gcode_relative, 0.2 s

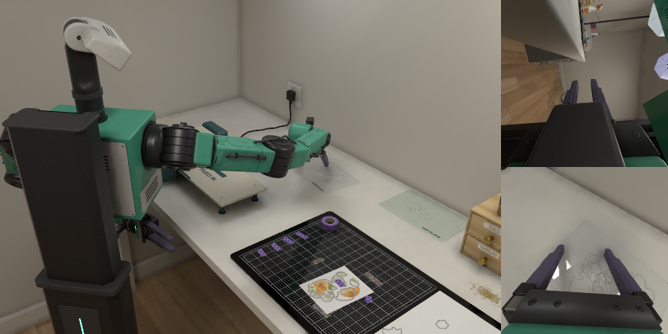R 628 -483 17, 65 -18 -74, -26 -96 0, 80. L 116 -127 1, -55 -84 0, 0 1 100, 24. Camera -912 -535 841, 86 15 -49, 17 -98 0

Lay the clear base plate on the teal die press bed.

T1 G91 G1 X-6.6 Y-1.8 Z1.2 A0.1 B0.1 C-2.6 S80.0
